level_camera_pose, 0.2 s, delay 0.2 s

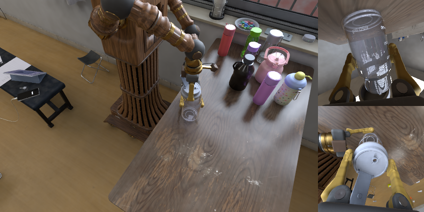R 140 662 580, 7 100 -1, -17 0 -98, 86. L 156 782 588, 0 34 -94, 100 0 0, 86. Camera 862, 0 80 60, 100 0 0
R535665395507600499483500402086 L539695397500534406600500500086

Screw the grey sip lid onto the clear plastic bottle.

R539670395508600499483501402077 L539696397500534406600500500076
